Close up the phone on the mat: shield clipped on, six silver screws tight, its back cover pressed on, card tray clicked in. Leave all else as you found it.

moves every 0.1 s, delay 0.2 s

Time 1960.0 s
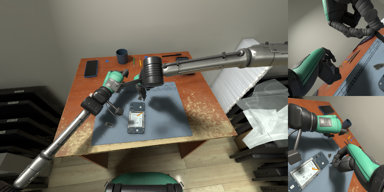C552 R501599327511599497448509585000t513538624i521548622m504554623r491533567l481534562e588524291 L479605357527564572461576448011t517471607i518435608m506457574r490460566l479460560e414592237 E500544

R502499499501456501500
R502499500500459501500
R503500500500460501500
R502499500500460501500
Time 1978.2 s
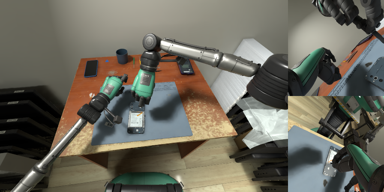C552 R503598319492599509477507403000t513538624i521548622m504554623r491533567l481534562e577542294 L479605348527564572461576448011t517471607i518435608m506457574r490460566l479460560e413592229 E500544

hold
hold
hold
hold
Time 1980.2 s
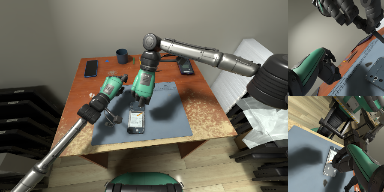C552 R503598319492599509477507403000t513538624i521548622m504554623r491533567l481534562e577542294 L479605348527564572461576448011t517471607i518435608m506457574r490460566l479460560e413592229 E500544

hold
hold
hold
hold
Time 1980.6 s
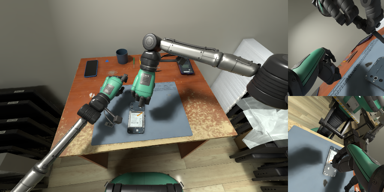C552 R503598319492599509477507403000t513538624i521548622m504554623r491533567l481534562e577542294 L479605348527564572461576448011t517471607i518435608m506457574r490460566l479460560e413592229 E500544

hold
hold
hold
hold
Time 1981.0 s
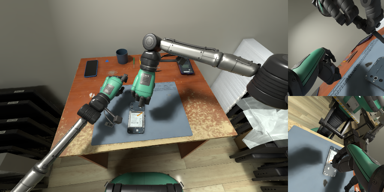C552 R503598319492599509477507403000t513538624i521548622m504554623r491533567l481534562e577542294 L479605348527564572461576448011t517471607i518435608m506457574r490460566l479460560e413592229 E500544

hold
hold
hold
hold
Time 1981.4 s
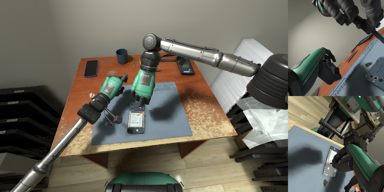C552 R503598319492599509477507403000t513538624i521548622m504554623r491533567l481534562e577542294 L479605348527564572461576448011t517471607i518435608m506457574r490460566l479460560e413592229 E500544

hold
hold
hold
hold
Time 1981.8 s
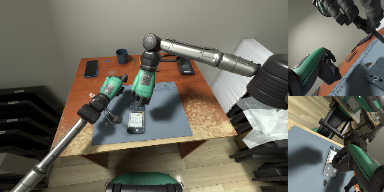C552 R503598319492599509477507403000t513538624i521548622m504554623r491533567l481534562e577542294 L479605348527564572461576448011t517471607i518435608m506457574r490460566l479460560e413592229 E500544

hold
hold
hold
hold
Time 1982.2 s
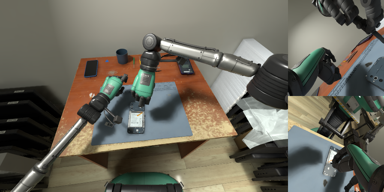C552 R503598319492599509477507403000t513538624i521548622m504554623r491533567l481534562e577542294 L479605348527564572461576448011t517471607i518435608m506457574r490460566l479460560e413592229 E500544

hold
hold
hold
hold
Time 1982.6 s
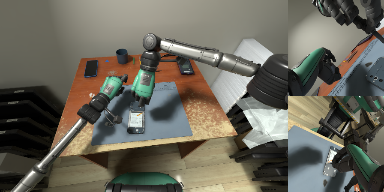C552 R503598319492599509477507403000t513538624i521548622m504554623r491533567l481534562e577542294 L479605348527564572461576448011t517471607i518435608m506457574r490460566l479460560e413592229 E500544

hold
hold
hold
hold
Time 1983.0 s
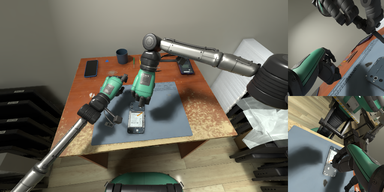C552 R503598319492599509477507403000t513538624i521548622m504554623r491533567l481534562e577542294 L479605348527564572461576448011t517471607i518435608m506457574r490460566l479460560e413592229 E500544

hold
hold
hold
hold
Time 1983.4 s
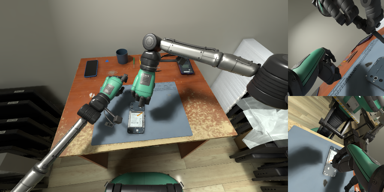C552 R503598319492599509477507403000t513538624i521548622m504554623r491533567l481534562e577542294 L479605348527564572461576448011t517471607i518435608m506457574r490460566l479460560e413592229 E500544

hold
hold
hold
hold
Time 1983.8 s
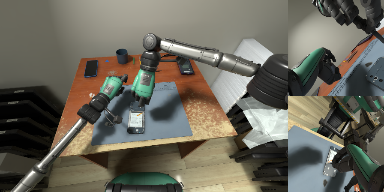C552 R503598319492599509477507403000t513538624i521548622m504554623r491533567l481534562e577542294 L479605348527564572461576448011t517471607i518435608m506457574r490460566l479460560e413592229 E500544

hold
hold
hold
hold
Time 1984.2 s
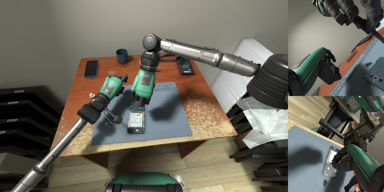C552 R503598319492599509477507403000t513538624i521548622m504554623r491533567l481534562e577542294 L479605348527564572461576448011t517471607i518435608m506457574r490460566l479460560e413592229 E500544

hold
hold
hold
hold
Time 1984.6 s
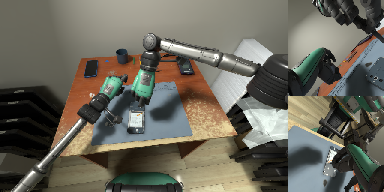C552 R503598319492599509477507403000t513538624i521548622m504554623r491533567l481534562e577542294 L479605348527564572461576448011t517471607i518435608m506457574r490460566l479460560e413592229 E500544

hold
hold
hold
R499501499500502500500
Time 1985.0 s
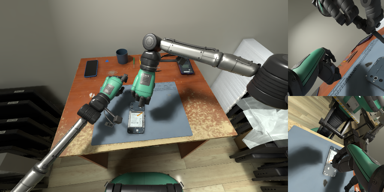C552 R503598319492599509477507403000t513538624i521548622m504554623r491533567l481534562e577542294 L479605348527564572461576448011t517471607i518435608m506457574r490460566l479460560e413592229 E500544

R499501499500504500500
hold
hold
hold
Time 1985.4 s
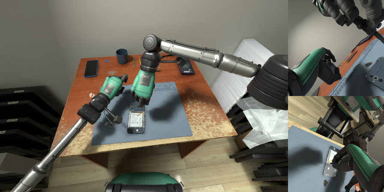C552 R503599319493599509474507404000t513538624i521548622m504554623r491533567l481534562e577543294 L479605348527564572461576448011t517471607i518435608m506457574r490460566l479460560e413592229 E500544

hold
hold
hold
hold
hold
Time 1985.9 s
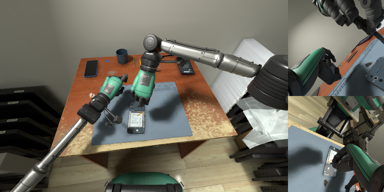C552 R503599319493599509474507404000t513538624i521548622m504554623r491533567l481534562e577543294 L479605348527564572461576448011t517471607i518435608m506457574r490460566l479460560e413592229 E500544

hold
hold
hold
hold
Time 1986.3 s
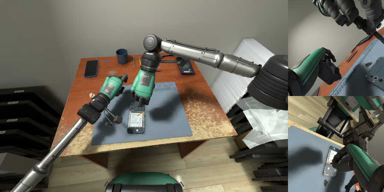C552 R503599319493599509474507404000t513538624i521548622m504554623r491533567l481534562e577543294 L479605348527564572461576448011t517471607i518435608m506457574r490460566l479460560e413592229 E500544

hold
hold
hold
hold
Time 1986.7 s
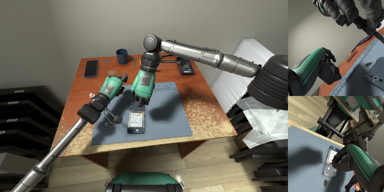C552 R503599319493599509474507404000t513538624i521548622m504554623r491533567l481534562e577543294 L479605348527564572461576448011t517471607i518435608m506457574r490460566l479460560e413592229 E500544

hold
hold
hold
hold
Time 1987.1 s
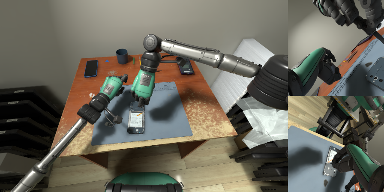C552 R503599319493599509474507404000t513538624i521548622m504554623r491533567l481534562e577543294 L479605348527564572461576448011t517471607i518435608m506457574r490460566l479460560e413592229 E500544

hold
hold
hold
hold
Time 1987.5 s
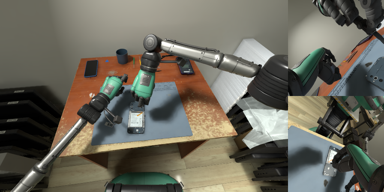C552 R503599319493599509474507404000t513538624i521548622m504554623r491533567l481534562e577543294 L479605348527564572461576448011t517471607i518435608m506457574r490460566l479460560e413592229 E500544

hold
hold
hold
hold
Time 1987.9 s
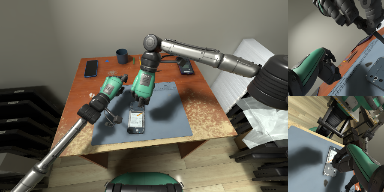C552 R503599319493599509474507404000t513538624i521548622m504554623r491533567l481534562e577543294 L479605348527564572461576448011t517471607i518435608m506457574r490460566l479460560e413592229 E500544

hold
hold
hold
hold
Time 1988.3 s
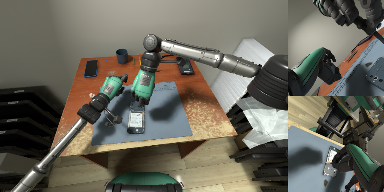C552 R503599319493599509474507404000t513538624i521548622m504554623r491533567l481534562e577543294 L479605348527564572461576448011t517471607i518435608m506457574r490460566l479460560e413592229 E500544

hold
hold
hold
hold
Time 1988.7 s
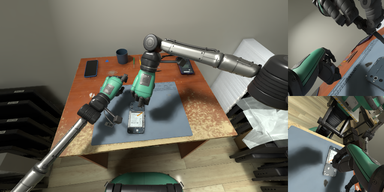C552 R503599319493599509474507404000t513538624i521548622m504554623r491533567l481534562e577543294 L479605348527564572461576448011t517471607i518435608m506457574r490460566l479460560e413592229 E500544

hold
hold
R500500500500502500500
R501500500500504500500
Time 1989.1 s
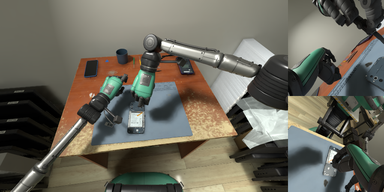C552 R503599319493599509474507404000t513538624i521548622m504554623r491533567l481534562e577543294 L479605348527564572461576448011t517471607i518435608m506457574r490460566l479460560e413592229 E500544

hold
hold
hold
hold
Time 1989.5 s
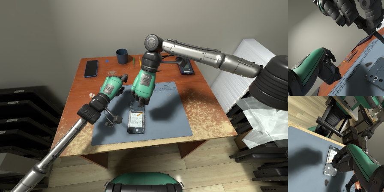C552 R503599319493599509471507405000t513538624i521548622m504554623r491533567l481534562e578543293 L479605348527564572461576448011t517471607i518435608m506457574r490460566l479460560e413592229 E500544

hold
hold
hold
hold
